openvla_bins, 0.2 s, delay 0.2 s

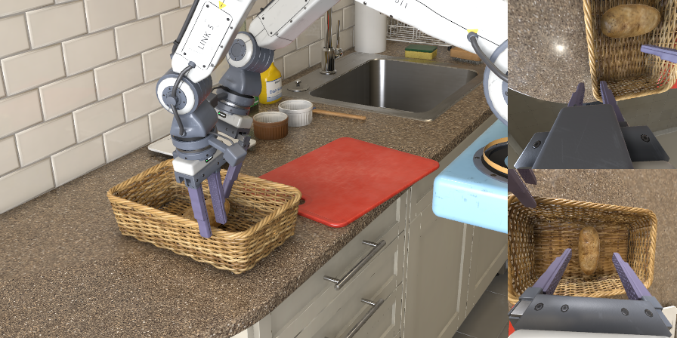R -85 21 1273, -32 92 24, -76 -40 52, 80. L -66 87 1138, 14 84 52, 57 -50 66, 30. Camera 641, -4 -91 -40

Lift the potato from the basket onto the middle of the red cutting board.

124 144 134 128 128 128 255 129 130 128 128 128 128 51
